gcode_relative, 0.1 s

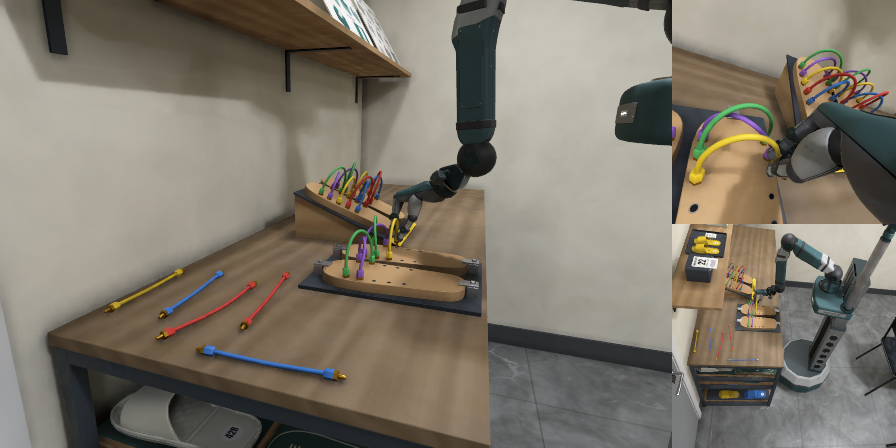R 533 -17 64, 23 22 -95, 91 -40 13, 1, tips 15 36 126, 25 50 126, 6 54 127. Base. Camera 219 822 307, 48 -84 -25, -87 -50 1

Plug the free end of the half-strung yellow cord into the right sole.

G91 G1 X-2.6 Y-0.5 Z-1.3 A0.0 B0.0 C0.0 S0.0
M100 (thumb) 0.0 -1.0 0.5
